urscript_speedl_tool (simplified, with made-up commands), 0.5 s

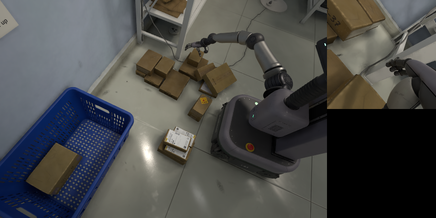R 326 965 992, 0 100 0, -90 0 44, 81, tips 12 -24 96, 18 102 96, 3 103 97, -10 103 94. Base. Camera 1104, 9 89 45, 100 -10 0

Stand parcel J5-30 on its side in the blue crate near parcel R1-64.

speedl(in_tool([-0.034, -0.054, -0.031, 0.00, 0.00, 0.03]), a=5)
rq_move(0)
set_thumb([0.000, 0.000, 0.000])
set_index([0.000, 0.000, 0.000])
set_middle([0.000, 0.000, 0.000])
set_ring([0.000, 0.002, -0.002])
set_base([0.000, 0.000, 0.000])
